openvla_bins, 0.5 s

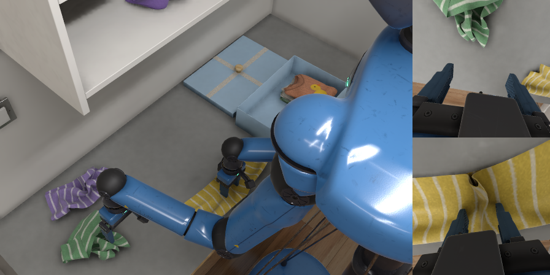R 81 172 1531, -1 61 79, 64 -60 47, 50. L -237 250 1269, -2 61 79, 65 -59 48, 94. Base. Camera 1333, 1 -61 -79

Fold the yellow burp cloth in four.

129 125 123 128 126 129 135 128 128 128 128 128 128 255 128 128 128
